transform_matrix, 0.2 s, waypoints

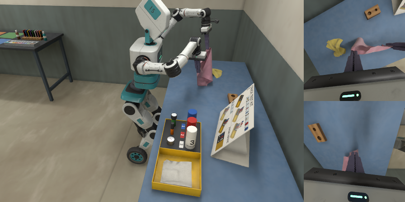R 452 -76 191, 18 27 -95, -95 29 -10, 2. L 504 121 305, 19 -5 -98, -28 -96 0, 2. Base. Camera 414 -1517 888, -18 80 -57, 98 21 -1
right matrix: -0.245 -0.953 0.180 0.452 -0.920 0.287 0.266 -0.076 -0.305 -0.100 -0.947 0.191; gripper: 0.002
left matrix: 0.943 -0.277 0.186 0.504 -0.273 -0.961 -0.049 0.121 0.193 -0.005 -0.981 0.305; gripper: 0.002
base: 0.000 0.000 0.000

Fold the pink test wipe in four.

right matrix: -0.162 -0.968 0.193 0.471 -0.957 0.202 0.208 -0.086 -0.240 -0.150 -0.959 0.212; gripper: 0.000
left matrix: 0.954 -0.209 0.213 0.515 -0.206 -0.978 -0.036 0.124 0.216 -0.010 -0.976 0.306; gripper: 0.004
